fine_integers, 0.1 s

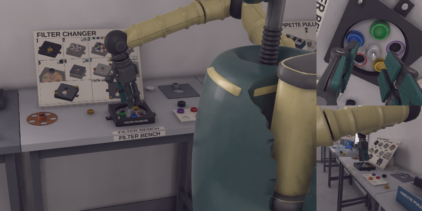R 647 45 76, 1 -25 -97, 100 1 0, 42. Base. Camera -641 756 717, 77 -50 -41, -53 -85 4
64727,4459,7626,20744,20983,-2584,4158,0,0,0

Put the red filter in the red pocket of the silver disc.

63572,355,8205,22563,20362,-1567,4156,3,1,4
